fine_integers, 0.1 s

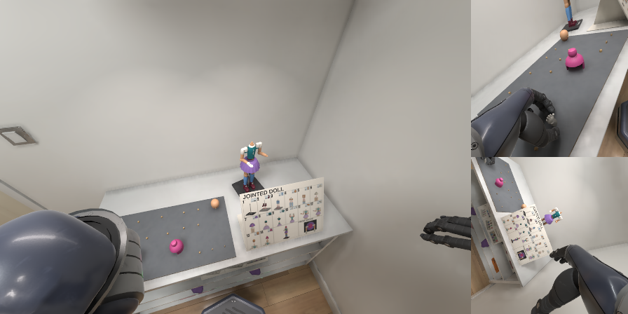R 358 -363 494, 30 -17 -94, 51 86 0, 96, tips 15 -12 123, 21 106 124, 4 106 125, -13 107 122, -28 104 102. L 110 516 28, 2 -22 -97, -100 -7 0, 29, tips 15 -25 125, 24 -69 125, 6 -69 125, -10 -40 66, -21 -39 60. Base. Camera 109 30 849, 69 27 -68, 36 -93 0
35787,-36273,49365,7344,27033,-1244,9600,1496,-1205,12306,2110,10565,12424,396,10633,12532,-1254,10669,12163,-2814,10436,10223,11014,51596,2809,21808,-20274,2514,2922,1526,-2487,12457,2387,-6899,12516,588,-6920,12511,-993,-4008,6635,-2128,-3891,5961,0,0,0

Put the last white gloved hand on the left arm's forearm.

35758,-36279,49370,7345,27030,-1244,9600,1492,-1200,12307,2113,10562,12425,393,10631,12533,-1256,10666,12164,-2815,10434,10224,11035,51651,2440,21825,-20281,2472,2923,1539,-2483,12455,2385,-6904,12514,586,-6925,12507,-1000,-4015,6561,-2101,-3887,5963,-5,15,1
